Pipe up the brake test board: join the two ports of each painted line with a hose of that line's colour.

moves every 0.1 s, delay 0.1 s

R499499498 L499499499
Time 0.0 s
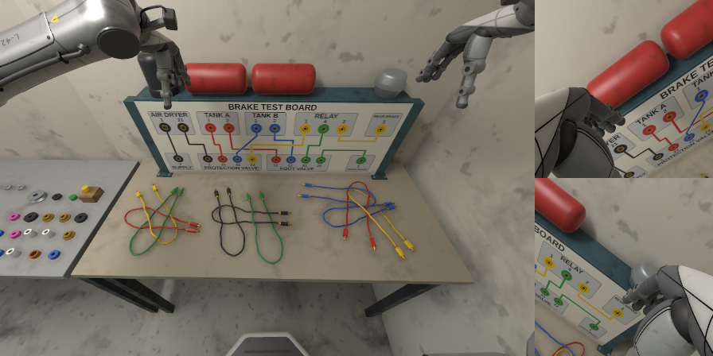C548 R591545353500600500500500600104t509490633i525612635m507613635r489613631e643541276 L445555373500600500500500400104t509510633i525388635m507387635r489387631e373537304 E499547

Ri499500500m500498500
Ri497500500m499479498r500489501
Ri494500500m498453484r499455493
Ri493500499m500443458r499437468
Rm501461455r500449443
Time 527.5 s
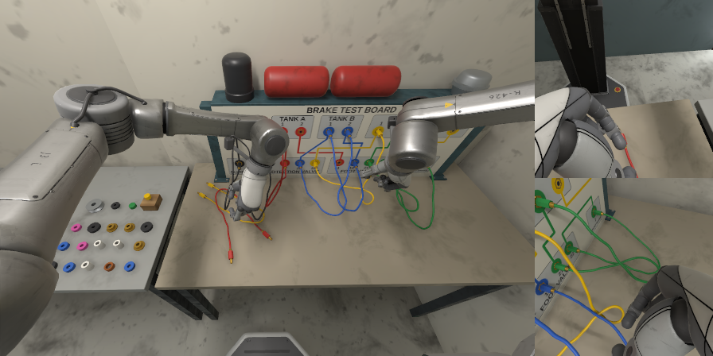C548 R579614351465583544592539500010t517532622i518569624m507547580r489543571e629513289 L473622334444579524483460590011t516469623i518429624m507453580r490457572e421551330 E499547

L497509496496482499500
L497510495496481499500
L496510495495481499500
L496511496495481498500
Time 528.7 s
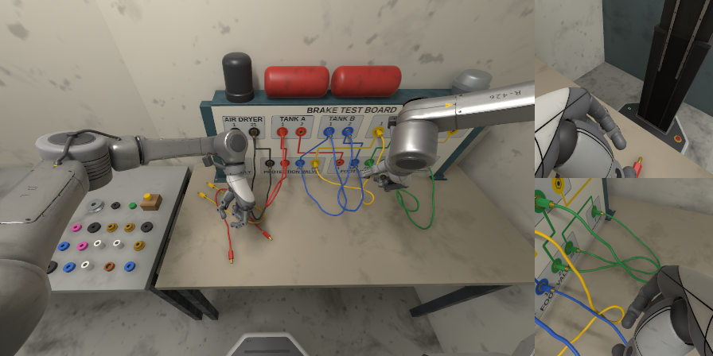C548 R579614351465583544592539500010t517532622i518569624m507547580r489543571e629513289 L470635328454582465420479556011t516469623i518429624m507453580r490457572e405568323 E499547

L494514496497481496500
L495513496497481495500
L495513496497481495500
L495514496497481495500
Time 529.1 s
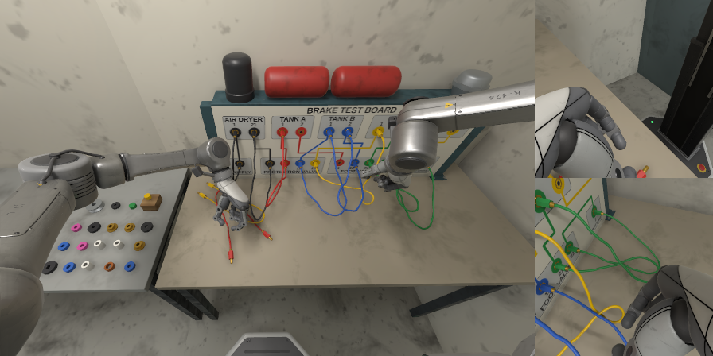C548 R579614351465583544592539500010t517532622i518569624m507547580r489543571e629513289 L469641327471582451407487533011t516469623i518429624m507453580r490457572e396576316 E499547

L495514497498481495500
L495514497498481495500
L495514497499481495500
L495515497499481495500
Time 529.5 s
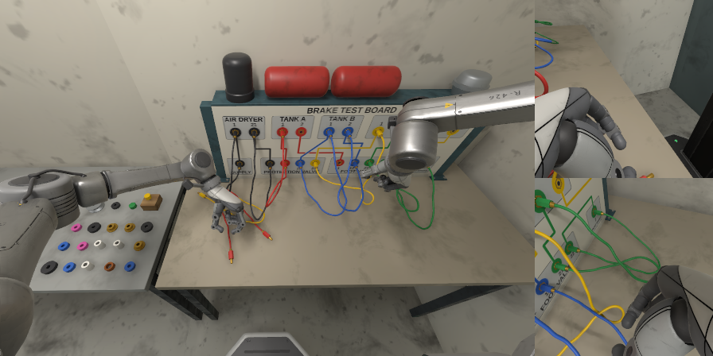C548 R579614351465583544592539500010t517532622i518569624m507547580r489543571e629513289 L468648326494581442400495503011t516469623i518429624m507453580r490457572e384583306 E499547

L495519497499483495500
L496528497499486496500
L497534497500490498500
L498532498500495499500
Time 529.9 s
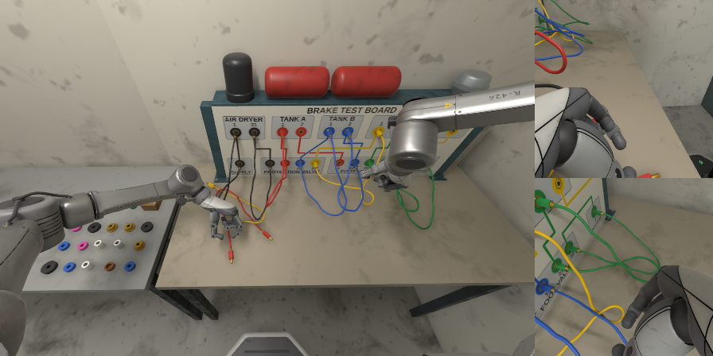C548 R579614351465583544592539500010t517532622i518569624m507547580r489543571e629513290 L467657325509580441401499484011t516469623i518429624m507453580r490457572e380589299 E499547

L499523500
L500511500
L500503499
hold
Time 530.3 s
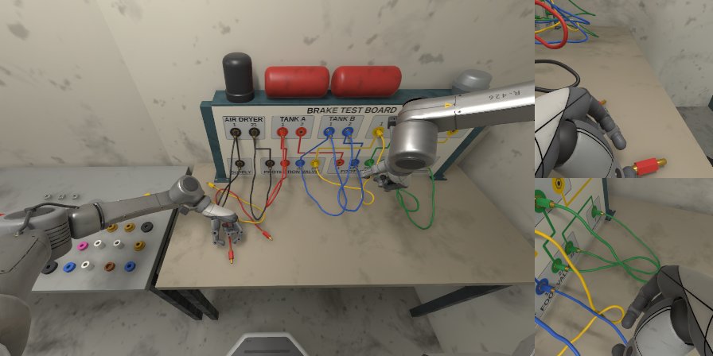C548 R579614351465583544592539500010t517532622i518569624m507547580r489543571e629513289 L467665325511580441402500482011t516469623i518429624m507453580r490457572e382594296 E499547

hold
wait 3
L499499500
hold
hold
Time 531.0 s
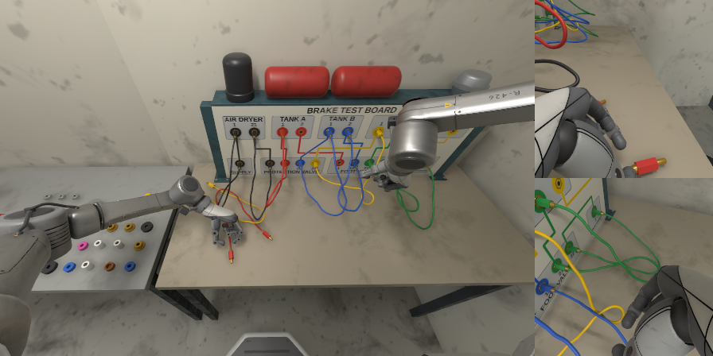C548 R579614351465583544592539500010t517532622i518569624m507547580r489543571e629513290 L467665325511580441402500482011t516469623i518429624m507453580r490457572e381594296 E499547

hold
L501506490501500500500
L502512482502500500500
L502516482
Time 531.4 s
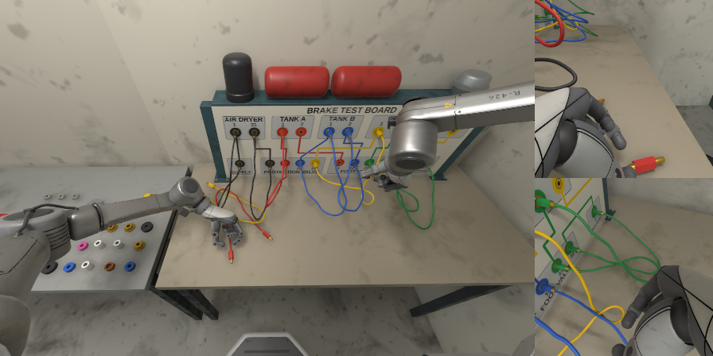C548 R579614351465583544592539500010t517532622i518569624m507547580r489543571e629513289 L467668322511581442402500482011t516469623i518429624m507453580r490457572e381595294 E499547

L501515488
L501513494
L500510497
L500505499
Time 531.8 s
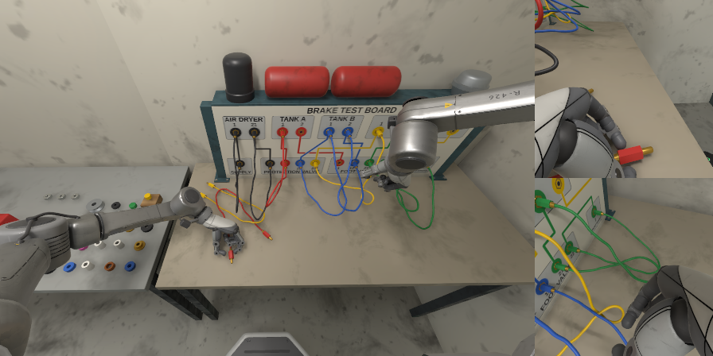C548 R579614351465583544592539500010t517532622i518569624m507547580r489543571e629513290 L467673319511581442402500482011t517468622i518429624m507453580r490457572e381598293 E499547

Lt500498500i500502500
Lt501496500i500505500
hold
Lt501496501i500505500
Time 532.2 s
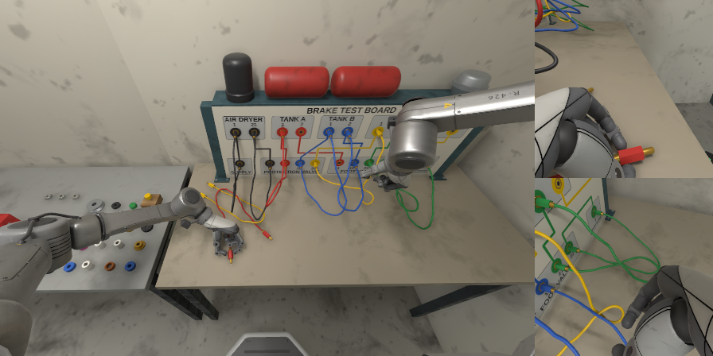C548 R579614351465583544592539500010t517532622i518569624m507547580r489543571e629514290 L467673320511581443402500482007t517466622i519433623m507453580r490457572e381599293 E499547

Li500504501
Lt500498500i500503499r500500499
Lt501491497i502510495m500500497r500500497
Lt501483493i503517490
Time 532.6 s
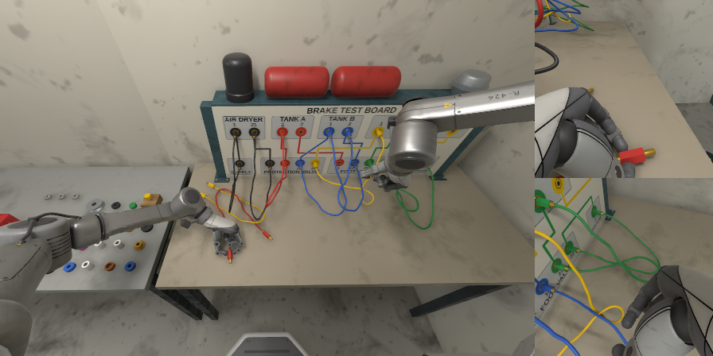C548 R579614351465583544592539500010t517532622i518569624m507547580r489543571e629514290 L467673320511581443402500482004t517464621i519436623m507453579r490457570e381599293 E499547

Lt501481493i503518490m500500496r500500497
L500498498t502481493m500500497r500500497
L500493499t501481493i502517491m500500497r500500497
L500486499t501484494i498515492m500500497r500500497
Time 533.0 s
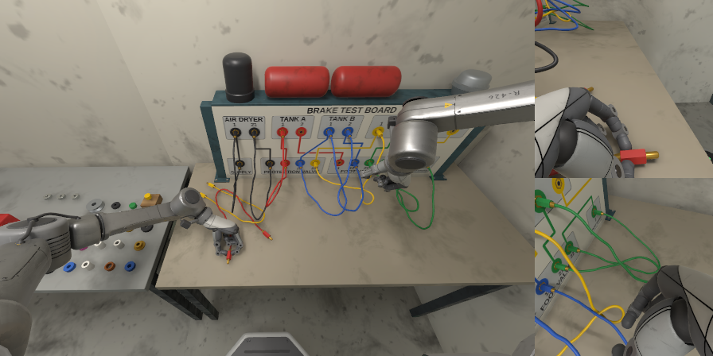C548 R579614351465583544592539500010t517532622i518569624m507547580r489543571e629513290 L467673319511581443402500482001t518462621i525438622m507453575r490457566e381598293 E499547

L500480499t501490496i496510495m500500497r500500497
L500477499t500494499i496506498m500500497r500499497
L500477499t500496499i499505498m500500497
L500484499t500495499i501505498m500499498
